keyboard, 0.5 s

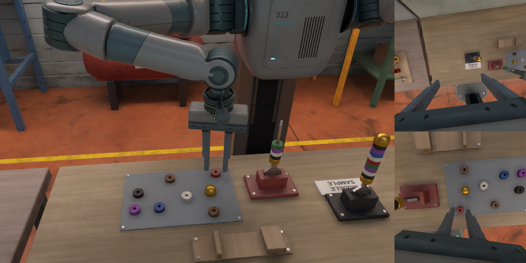R 48 538 628, 0 100 0, -99 0 13, 34. L 459 230 578, 0 100 0, -99 0 -13, 128. Camera 1333, 0 57 82, 100 0 0

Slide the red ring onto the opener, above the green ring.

R> f10
